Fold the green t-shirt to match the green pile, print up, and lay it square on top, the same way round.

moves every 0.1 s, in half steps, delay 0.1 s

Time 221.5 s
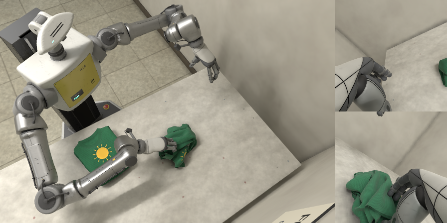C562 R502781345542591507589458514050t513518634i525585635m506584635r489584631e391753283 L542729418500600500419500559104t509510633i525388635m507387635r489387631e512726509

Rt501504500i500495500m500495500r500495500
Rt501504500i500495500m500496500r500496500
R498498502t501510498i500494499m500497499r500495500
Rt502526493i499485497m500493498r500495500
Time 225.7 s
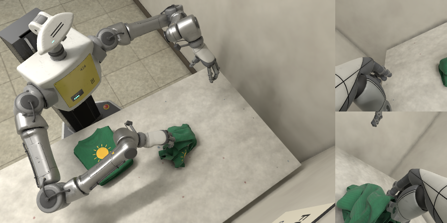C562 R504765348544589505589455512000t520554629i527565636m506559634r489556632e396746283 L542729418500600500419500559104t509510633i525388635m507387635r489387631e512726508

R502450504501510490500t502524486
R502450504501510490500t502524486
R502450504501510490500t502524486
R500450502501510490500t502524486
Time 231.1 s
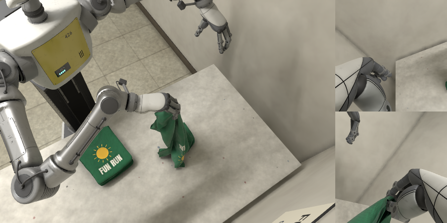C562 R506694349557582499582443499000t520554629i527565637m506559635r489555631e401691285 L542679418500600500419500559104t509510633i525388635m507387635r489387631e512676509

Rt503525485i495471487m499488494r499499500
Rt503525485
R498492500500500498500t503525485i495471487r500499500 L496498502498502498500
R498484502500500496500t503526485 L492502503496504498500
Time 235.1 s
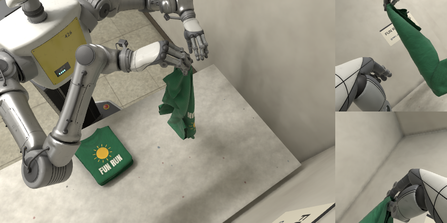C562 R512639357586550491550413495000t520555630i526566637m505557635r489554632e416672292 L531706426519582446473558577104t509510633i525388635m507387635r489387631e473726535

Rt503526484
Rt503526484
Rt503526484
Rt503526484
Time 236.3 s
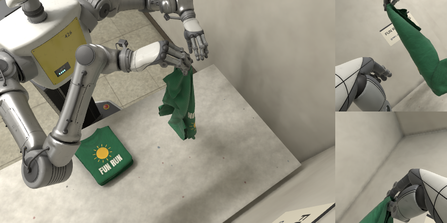C562 R512639357586550491550413495000t520555630i526566637m505557635r489554632e416672292 L531706426519582446473558577104t509510633i525388635m507387635r489387631e473726535

Rt503526484
Rt503526484
Rt503526484
Rt503526484
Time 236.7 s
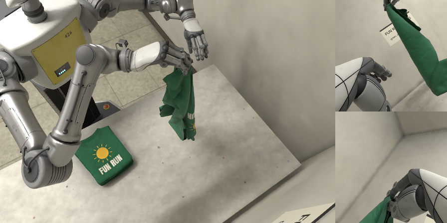C562 R512639357586550491550413495000t520555630i526566637m505557635r489554632e416672292 L531706426519582446473558577104t509510633i525388635m507387635r489387631e473726535

Rt503526484
Rt503526484
Rt503526484
Rt503526484
Rt503526484 L496496498
R496498498500502500500t503526484 L496496496498500502500
R498500496502504500500t503526484 L495496491496498504500t500499500i500502500m500502500r500502500
R501502492504508502500t503526484 L492494485491496505500t500496501i500502501m500501500
R503504490506510505500t503526484 L490492479489494507500t500498500m500501500r500501500
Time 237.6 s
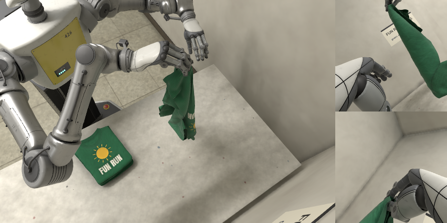C562 R512640356585551489550414492000t520554630i526566637m505557635r489554632e416672293 L531706425518580443471559575103t509508633i525389635m507389635r489388631e474727533

R505504488508512505500t503526484 L489492473487492511500t500497501i500502501m500501500r500502500
R507504487508514505500t503526484 L489492471485492512500t500492501i500506501m500503500r500503500
R508506485508514505500t503526484 L487490470483492512500t500498500i500501500m500501500r500501500
R508506485508514505500t503526484 L487490470483490512500t500499499i500502499m500504500r500503500
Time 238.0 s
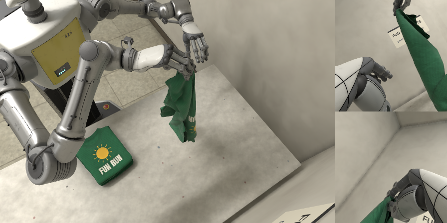C562 R514641353583554485552416484000t520555630i526566637m505557635r489554632e419671294 L529704419515576437463563568095t510503635i525394636m506390635r489391631e474732529

R505506487507514507500t503526484 L487490468483490512500t499498500i500501500m500502500r500503500
R505504487505516507500t503526484 L487490468483492512500t500487501i500507501m500506500r500505500
R508504485505516507500t503526484 L487492470483492512500t500499500i500501500m500502500r500502500
R507506487508514505500t503526484e509486509 L487492470483490512500t499499500r500503500
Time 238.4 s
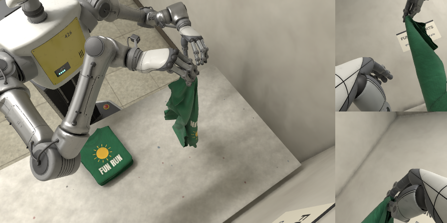C562 R516643350578559479554420475000t520555630i526566637m505557635r489554632e421670297 L527702413513569429452567557085t511497635i525397636m506395635r489395631e474741521

R507506487508514505500t503526484e507478509 L487490468483490510500t500489500i500506500m500505500
R506504485508514505500t503526484e507478509 L487490468483492510500t500500499i500500499m500504500r500503500
R508504485507514507500t503525484e509476511 L487490468485492512500t499504499i500500499m500501500r500503500e499514476
R507504487508514505500t503525484e509474511 L487492470485490512500t499499499i500503500m500503500r500504500e504492504
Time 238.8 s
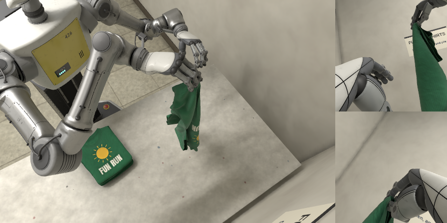C562 R518645347574563475554423465000t520555630i526566637m505557635r489554632e423666299 L526700406512561422443569545079t511494635i525399636m506399635r489397631e472751509

R507506487508514505500t503525484e507476511 L485492470483492512500t500501500i500501500m500502500r500501500e504494504
R507504487507514507500t503525484e507478511 L485492470483492512500t500498500i500504500m500504500r500503500e502510482
R508504485507514507500t503526485e509476513 L487490468483492512500t500495500i500504500e498520464
R508506483507514507500t503526485e509478513 L487492468483490512500t500501500i500501500m500501500r500501500e493530451
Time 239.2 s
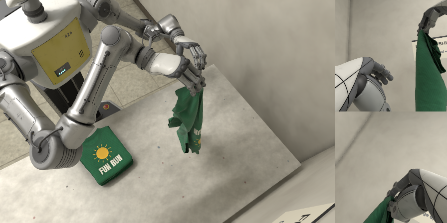C562 R521647344567568471553429455000t520555630i526565637m505557634r489554632e425659301 L523699399512551415433567531076t511495634i525402635m506402635r489401631e472752506

R508504485508514505500t503526485e509478513 L487492468483490510500t500499500i500502500m500503500r500503500e488536440
R508504485508514505500t503525484e508478515 L485492468483492512500t500495500i500504500r500504500e483540430
R507504487508514505500t503525484e508478515 L485490468483492512500t500501500i500501500m500501500r500501500e480540421
R508504485507514507500t503525484i494470486e508478515 L487492468485492512500t500499500i500502500m500503500r500503500e475538417
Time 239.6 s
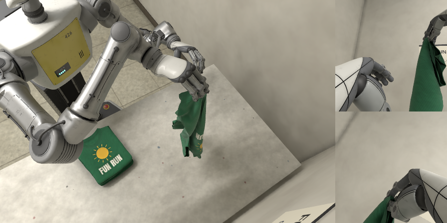C562 R523649340561573469551433446000t520555630i526566637m505557635r489554632e426654304 L521697392514542410426564518070t512491634i525406636m506404635r489404631e468760493

R508506485505514507500t503525484e508480515 L487492468485492512500t500498500i500502500m500501500r500503500e471536414
R508504485508514505500t503525484e508480517 L487492468483490512500t501487499i500508500m500504500r500505500e467532414
R508506485508514505500t503525484i492471487e510482517 L485492468483490512500t500500499i500502500m500502500r500502500e463528416
R507504487508514505500t503525484e510482517 L485490468485490512500t500501500i500503500m500505500r500503500e463522418
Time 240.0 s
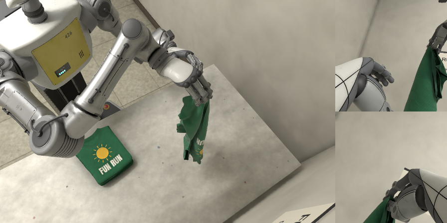C562 R525650337556576467548438438000t520555629i528564637m505557634r489554632e427651306 L520695386516533407420559507061t513486634i525410636m506407635r489408631e463765480

R507504487507514507500t503525484e510482519 L486492466485492512500t499500500m500501500e468516428
R508504485507514507500t503526484e510484519 L487492468483492512500t501490500i500505500m500501500r500504500e474512443
R508506485507514507500t503526484e510484519 L487492468483492510500t500497500i500502500m500502500r500502500e477508451
R508506485506514505500t503526484e510486519 L487490468483490510500t500496500i500503500m500503500r500503500e479504453
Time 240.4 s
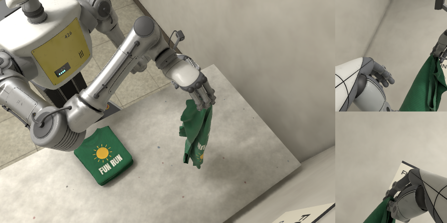C562 R527652334548581466545444430000t520555630i528564637m505557634r489554632e429646310 L517693380519523405415552496056t513483634i525413636m506409635r489411631e456769465

R507504487506514505500t503526484e510486519 L485492468483490512500t500488498i500509499m500507499e479502455
R508504485508514505500t503526484e512486521 L485492468483492512500t500499500i500503500m500502500r500503500e479502455
R508504485508514505500t503526484e512486521 L485492468485492512500m500504500r500503500e479500455
R508506485508514505500t503526484e512488523 L485492468485492512500t499504501i500499501m500501501r500501500e479498455
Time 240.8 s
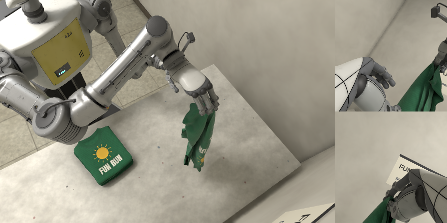C562 R530654331541584465539449423000t520555630i528564637m505557634r489554632e431643314 L515692373524514404411543484046t514478634i525418635m506414635r489414631e451770456

R508506485507514507500t503526484e514488524 L487492468483492512500t500501500m501500500r500503500e481498456
R508506485507514507500t503526484e513488526 L487492468483492512500t500494500i500504500m500500499r500503500e480498458
R507502487506512505500t503526484e512490523 L487492470485492510500t500499500i500502500m500502500r500501500e480496460
R505504490506510503500t503526484e510490521 L489494475487492509500t500499500i500502499m500501500r500502500e482494464
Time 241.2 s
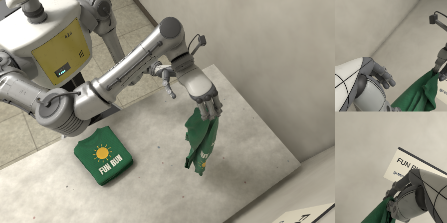C562 R532656327533588466533455417000t520555630i528564637m505557634r489554632e434639320 L513690366530504405409531473044t514478634i525420636m506416635r489417631e446770445

R503502492504508502500t503526484e508490519 L490494481489494507500t500495499i500504499m500502500e489496475
R501500494502506502500t503526484e506492515 L493494487493498505500t500499500i500500499m500503500e498496484
R500498498t503526484e505496509 Lt500501500i500499500e503496492
Rt503526484 L496498498
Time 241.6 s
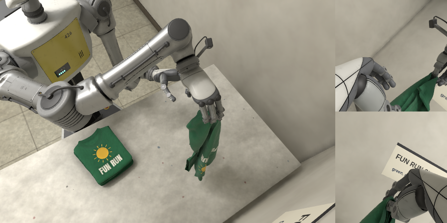C562 R533656326530589466530458414000t520555630i528564637m505557634r489554632e434637322 L512689363532500405409526469040t514476634i525421635m506418635r489419631e444769441

Rt503526484 Lm500501500
Rt503526484
Rt503526484
Rt503526484 L498498502
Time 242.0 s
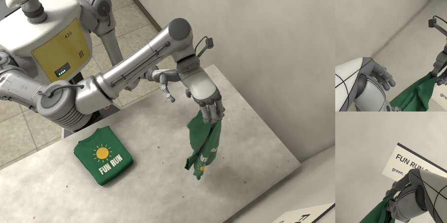C562 R533656326530589466530457415000t520555630i528564637m505557634r489554632e434637323 L512689363532500405409526469043t514479634i525420635m506420635r489419631e444769441

Rt503526484
Rt503526484
Rt503526484
Rt503526484
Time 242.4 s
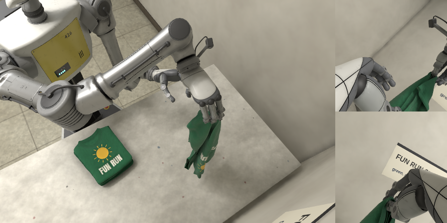C562 R533656326530589466530457415000t520554630i528564637m505557634r489554632e434637323 L512689363532500405409526469043t514479634i525420635m506420635r489419631e444769441

Rt503526484
Rt503526484
Rt503526484
Rt503526484
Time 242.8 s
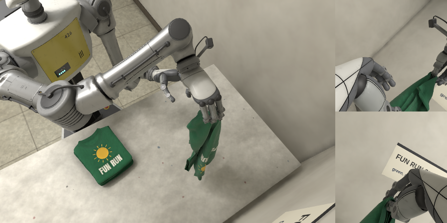C562 R533656326530589466530457415000t520554630i528564637m505557634r489554632e434637323 L512689363532500405409526469043t514479634i525420635m506420635r489419631e444769441

Rt503526484
Rt503526484
Rt503526484
Rt503526484
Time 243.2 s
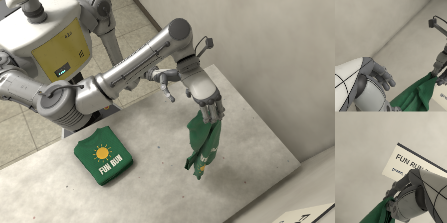C562 R533656326530589466530457415000t520554630i528564637m505557634r489554632e434637323 L512689363532500405409526469043t514479634i525420635m506420635r489419631e444769441

Rt503526484
Rt503526484r500499500
Rt503526484
Rt503526484
Rt503526484
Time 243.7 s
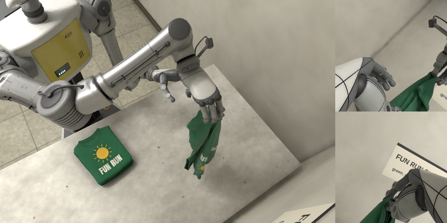C562 R533656326530589466530457415000t520555630i528564637m505557634r489553632e434637323 L512689363532500405409526469043t514479634i525420635m506420635r489419631e444769441

Rt503526484
Rt503526484
Rt503526484
Rt503526484
Rt503526484
Rt503526484
Rt503526484
Rt503526484 L498498500498500500500e504500500
Rt503526484 L498498500496500502500e512498503
Rt503526484 L498496498493502505500e517498506
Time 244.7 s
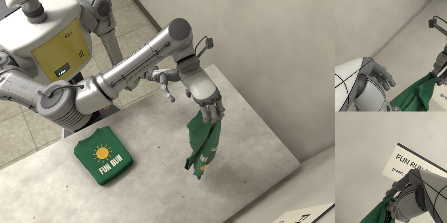C562 R533656326530589466530457415000t520555630i528564637m505556634r489553632e434637323 L512689363532500405409526469043t514479634i525420635m506420635r489419631e444769441

Rt503526484 L501496494491506509500e527496509
Rt503526484 L503494490487508511500e533494512
Rt503526484 L503494490484510514500e537494514
Rt503526484 L503494488482510516500e535492512
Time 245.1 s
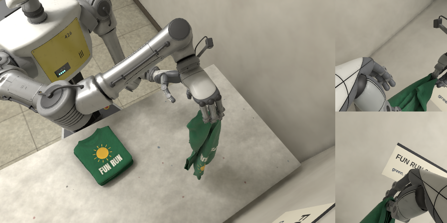C562 R533656326530589466530457415000t520555630i528564637m505556634r489553632e434637323 L513688361528494404406517471043t514479634i525420635m506420635r489419631e450768444

Rt503526484 L503494488482510516500e533492512
Rt503526484 L505494487480512516500e533492512
Rt503526484 L503494486480512516500e531492511
Rt503526484 L503494486480512516500e531492509
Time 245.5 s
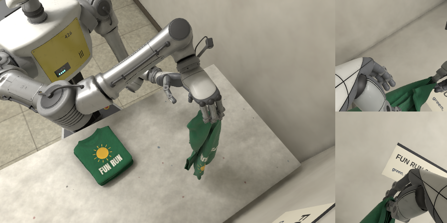C562 R533656326530589466530457415000t520555630i528564637m505556634r489553632e434637323 L514687359523485404403504477043t514479634i525420635m506420635r489419631e455767446

Rt503526484 L503492488482510516500e531490509
Rt503526484 L503494488482510516500e529490509
Rt503526484 L503494486482512516500e525490507
Rt503526484 L503494486480512518500e512494497
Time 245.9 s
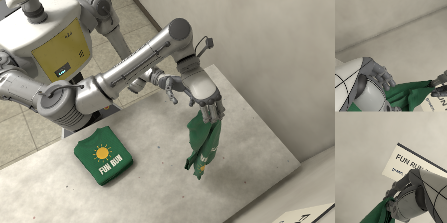C562 R533656326530589466530457415000t520555630i528564637m505556634r489553632e434637323 L515686356517473405402488486043t514479634i525420635m506420635r489419631e462765448

Rt503526484 L503492486480512518500
Rt503526484 L503494486482512516500
Rt503526484 L502494486482510516500
Rt503526484 L502494486480510516500
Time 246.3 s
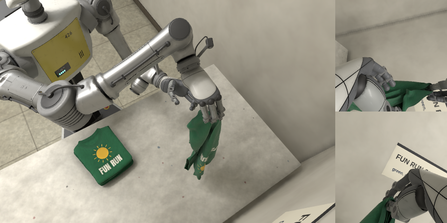C562 R533656326530589466530457415000t520555630i528564637m505556634r489553632e434637323 L517684353513462408403475497043t514479634i525420635m506420635r489419631e460765445

Rt503526484 L503494486480510516500
Rt503526484 L503494486482512516500
Rt503526484 L502494486482512516500e492498479
Rt503526484 L502494486480510518500e490498479
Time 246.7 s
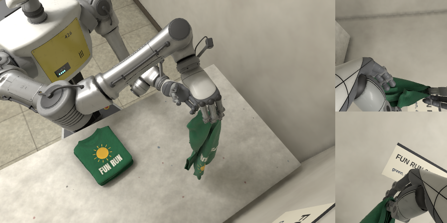C562 R533656326530589466530457415000t520555630i528564637m505556634r489553632e434637323 L518683350511452413407465507043t514479634i525420635m506420635r489419631e457765441

Rt503526484 L502494484480510518500e486496476
Rt503526484 L502494484482510516500
Rt503526484 L502492486482512516500
Rt503526484 L502494486482512516500e502496486
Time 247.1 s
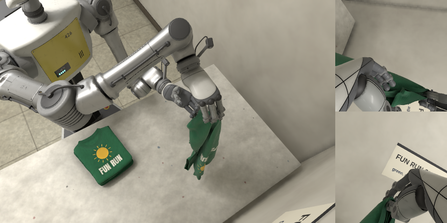C562 R533656326530589466530457415000t520555630i528564637m505556634r489553632e434637323 L519682347511442419413456520043t514479634i525420635m506420635r489419631e454765437

Rt503526484 L503494488482510514500e511496495
Rt503526484 L503494490485508512500e509496495
Rt503526484 L501494492489506509500e507496495
Rt503526484 L499496494493504507500e506496497
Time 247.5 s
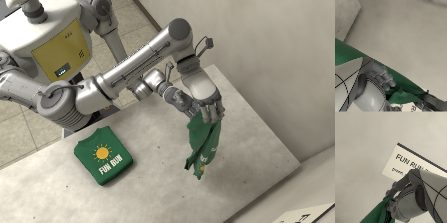C562 R533656326530589466530457415000t520555630i528564637m505556634r489553632e434637323 L520680344512433427420449534043t514479634i525420635m506420635r489419631e455764435

Rt503526484 L496498498496502504500
Rt503526484
Rt503526484
Rt503526484
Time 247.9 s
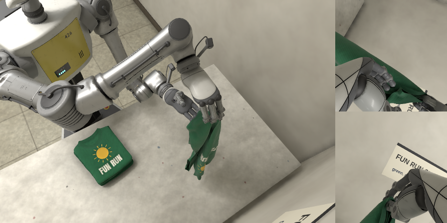C562 R533656326530589466530457415000t520555630i528564637m505556634r489553632e434637323 L520680344513431429422449536043t514479634i525420635m506420635r489419631e455764435

Rt503526484
Rt503526484
Rt503526484 L498496500
Rt503526484 L498496498
Rt503526484 L501496494
Rt503526484 L503494488
Rt503526484 L504492484
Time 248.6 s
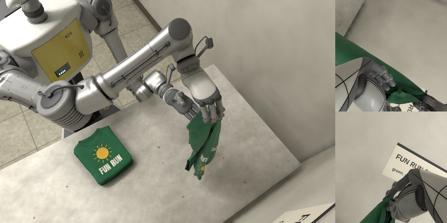C562 R533656326530589466530457415000t520555630i528564637m505556634r489553632e434637323 L520680343513431429422449536043t514479634i525420635m506420635r489419631e455764434

Rt503526484 L504490482
Rt503526484 L504486482e518488484
Rt503526484 L504484482e523486488
Rt503526484 L502484482e523486488
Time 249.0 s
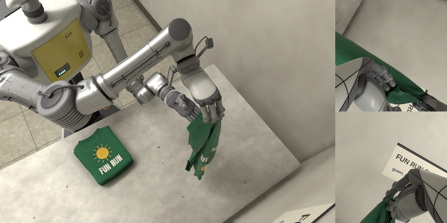C562 R533656326530589466530457415000t520555630i528564637m505556634r489553632e434637323 L522678339512431429422449536043t514479634i525420635m506420635r489419631e457762431

Rt503526484 L502482484
Rt503526484 L500482484
Rt503526484 L500482486e518486486
Rt503526484 L497484488e521486492
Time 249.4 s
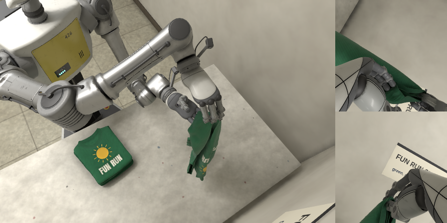C562 R533656326530589466530457415000t520555629i528564637m505556634r489553632e434637323 L523675336512431429422449536043t514479634i525420635m506420635r489419631e460759428

Rt503526484 L499486492
Rt503526484 L499490494
Rt503525484
Rt503525484
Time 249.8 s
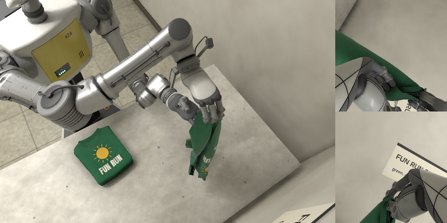C562 R533656326530589466530457415000t520555629i528564637m505556634r489553632e434637323 L523673334513431429422449536043t514479634i525420635m506420635r489419631e463757427

Rt503526484
Rt503526485m501490495
Rt503525485
Rt503525484
Rt503526484
Rt503526484
Rt503526484
Rt503526484
Rt503526484
Rt503526484
Rt503526484
Rt503526484
Rt503526484
Rt503526484 L496498502502500500500
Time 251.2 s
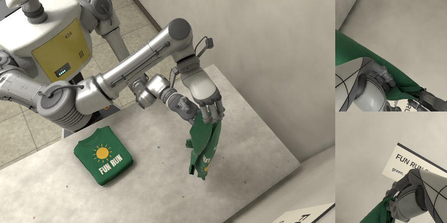C562 R533656326530589466530457415000t520555630i528564637m506557635r489553632e434637323 L523672333513431429422449536043t514479634i525420635m506420635r489419631e463757426

Rt503526484 L496496502504498502500
Rt503526484 L496494500506496505500
Rt503526484 L496494498507494507500
Rt503526484 L496494498509492511500e504486478
